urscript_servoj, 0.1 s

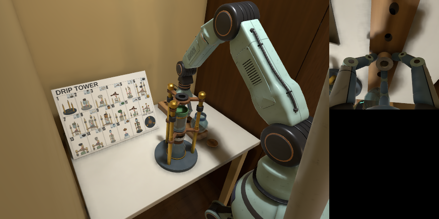R joints 25 33 100 7 39 101, 440 -214 57, 0 0 -100, -65 -76 0, 41, tips 0 -27 147, 25 15 146, -26 15 146. Torso joints 217. Base. Camera 15 539 659, 48 -67 -56, -80 -60 4
servoj([0.4309, 0.5689, 1.7400, 0.1212, 0.6776, 1.7623])
rq_move(182)
set_thumb([0.000, -0.027, 0.147])
set_index([0.025, 0.015, 0.146])
set_middle([-0.026, 0.015, 0.146])
set_torso([0.217])
set_base([0.000, 0.000, 0.0000])

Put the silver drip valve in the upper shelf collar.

rq_move(189)
set_thumb([0.000, -0.028, 0.147])
set_index([0.023, 0.014, 0.146])
set_middle([-0.022, 0.013, 0.146])
set_base([0.000, 0.000, -0.0001])
